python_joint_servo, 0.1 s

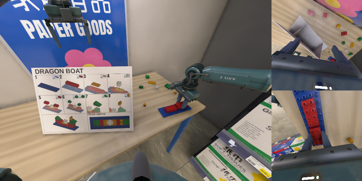R joints 102 46 -109 94 -83 79 -64, 494 -243 35, 0 -1 -100, 94 35 0, 31. L joints 128 25 -113 42 116 -112 56, 551 291 341, -1 1 -100, 65 -76 -1, 110. Torso joints 283. Base. Head 3 38. Camera 116 4 424, 79 3 -62, 4 -100 0
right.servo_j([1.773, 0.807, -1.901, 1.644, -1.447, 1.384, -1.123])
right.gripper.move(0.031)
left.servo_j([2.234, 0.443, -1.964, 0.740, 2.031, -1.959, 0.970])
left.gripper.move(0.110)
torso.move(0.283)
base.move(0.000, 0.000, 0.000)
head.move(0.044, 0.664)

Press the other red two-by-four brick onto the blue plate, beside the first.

right.servo_j([1.773, 0.807, -1.901, 1.644, -1.447, 1.383, -1.124])
right.gripper.move(0.000)
